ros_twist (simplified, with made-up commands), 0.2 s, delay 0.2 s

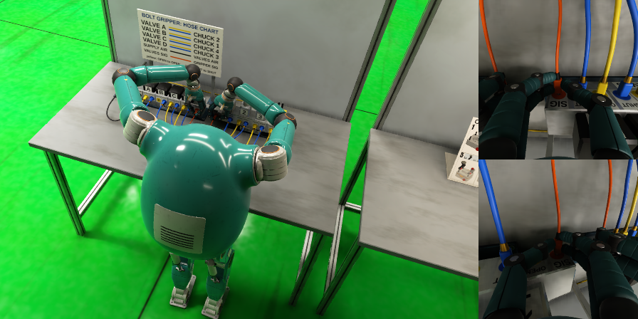R 496 110 64, 3 37 -93, -9 93 37, 6, tips 0 -12 144, 12 10 146, -12 11 146. L 498 210 64, 6 -4 -100, 8 100 -4, 6, tips 0 11 145, 12 -11 146, -12 -12 147. Base. Camera -873 -311 1293, 67 14 -73, 28 -96 8

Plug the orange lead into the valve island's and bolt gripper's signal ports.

right_twist: {linear: {x: -0.006, y: 0.001, z: 0.001}, angular: {x: 0.00, y: 0.00, z: 0.00}}
right_gripper: {position: 0.000}
right_thumb: {thumb_x: 0.000, thumb_y: 0.000, thumb_z: 0.000}
right_index: {index_x: 0.000, index_y: 0.000, index_z: 0.000}
right_middle: {middle_x: 0.000, middle_y: 0.000, middle_z: 0.000}
left_twist: {linear: {x: -0.005, y: -0.002, z: -0.001}, angular: {x: 0.00, y: 0.00, z: 0.00}}
left_gripper: {position: 0.000}
left_thumb: {thumb_x: 0.000, thumb_y: 0.000, thumb_z: 0.000}
left_index: {index_x: 0.000, index_y: 0.000, index_z: 0.000}
left_middle: {middle_x: 0.000, middle_y: 0.000, middle_z: 0.000}
cmd_vel: {linear: {x: 0.002, y: 0.000}, angular: {z: 0.00}}
